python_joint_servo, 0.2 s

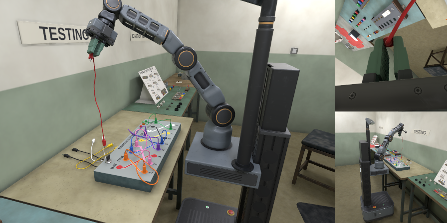R joints -24 30 34 26 93 62, 515 297 480, 14 55 -82, -47 -69 -54, 11. Torso joints 434. Base. Camera 35 958 532, 27 -90 -34, -96 -29 2
arm.servo_j([-0.425, 0.518, 0.589, 0.460, 1.626, 1.089])
arm.gripper.move(0.011)
torso.move(0.434)
base.move(0.000, 0.000, 0.000)

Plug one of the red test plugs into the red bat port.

arm.gripper.move(0.000)
